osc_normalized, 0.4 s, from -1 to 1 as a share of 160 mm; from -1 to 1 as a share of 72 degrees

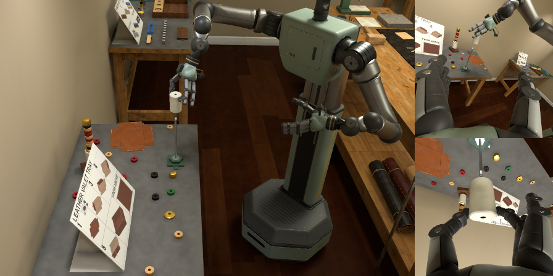R 677 -227 367, 52 0 -85, 0 100 0, 44, tips 0 -33 145, 23 81 144, 0 28 146, -23 81 144. L 428 193 382, 40 -91 -7, -85 -40 34, 126, tips 0 76 145, 23 -74 147, 0 -74 147, -23 -74 147. Base. Camera 1649 1025 1291, -55 -59 -59, -75 66 4

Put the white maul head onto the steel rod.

[0.004, -0.012, -0.185, 0.000, 0.000, 0.000, 0.54, 0.000, 0.000, 0.000, 0.000, 0.000, 0.000, 0.000, 0.000, 0.000, 0.000, 0.000, 0.000, 0.000, 0.002, 0.000, 0.000, 0.000, 0.000, -1.00, 0.000, 0.000, 0.000, 0.000, 0.000, 0.000, 0.000, 0.000, 0.000, 0.000, 0.000, 0.000, 0.000, 0.000, 0.000]
